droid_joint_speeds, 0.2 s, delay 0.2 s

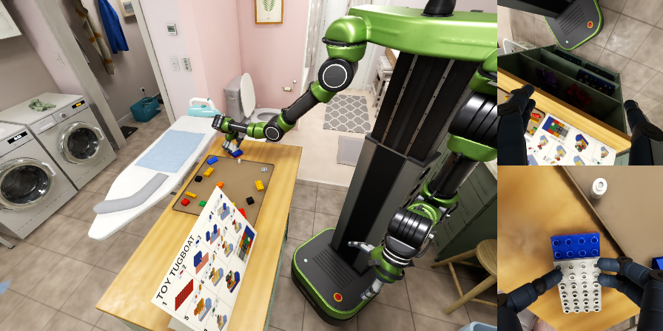R joints 61 33 56 -38 -103 -71, 288 -730 31, -1 -1 -100, 99 11 -1, 44, tips 0 -31 128, 12 30 129, -12 30 129. L joints 6 -16 142 -9 -101 -128, 359 214 163, 4 -40 -92, 56 77 -31, 126, tips 0 75 145, 12 -74 147, -12 -74 147. Torso joints 701. Base. Camera 787 325 880, -37 -66 -65, -84 54 -6

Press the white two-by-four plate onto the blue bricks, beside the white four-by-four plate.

[0.00, -0.03, 0.18, -0.02, -0.11, -0.08, 0.64, 0.000, -0.048, 0.023, 0.000, 0.037, 0.008, 0.000, 0.037, 0.007, 0.04, -0.01, 0.00, 0.02, 0.01, -0.02, 0.00, 0.000, 0.000, 0.000, 0.000, 0.000, 0.000, 0.000, 0.000, 0.000, 0.001, 0.000, 0.000, 0.00]
